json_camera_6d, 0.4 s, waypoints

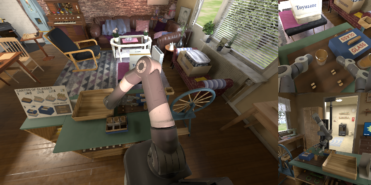R -114 45 987, 34 -10 93, 90 31 -30, 61, tips 0 -43 175, 30 124 158, 0 41 178, -30 124 157. Base. Camera 914, 0 -66 -75
{"arm": {"position": [-0.114, 0.045, 0.987], "rotation": [0.263, -0.945, -0.195, 0.903, 0.312, -0.297], "gripper": 0.061, "thumb": [0.000, -0.043, 0.175], "index": [0.030, 0.124, 0.158], "middle": [0.000, 0.041, 0.178], "ring": [-0.030, 0.124, 0.157]}, "base": [0.000, 0.000, 0.000]}

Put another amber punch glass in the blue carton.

{"arm": {"position": [-0.111, 0.029, 1.017], "rotation": [0.362, -0.904, -0.227, 0.814, 0.426, -0.396], "gripper": 0.061, "thumb": [0.000, -0.043, 0.175], "index": [0.030, 0.125, 0.157], "middle": [0.000, 0.041, 0.178], "ring": [-0.030, 0.125, 0.157]}, "base": [0.000, 0.000, 0.001]}
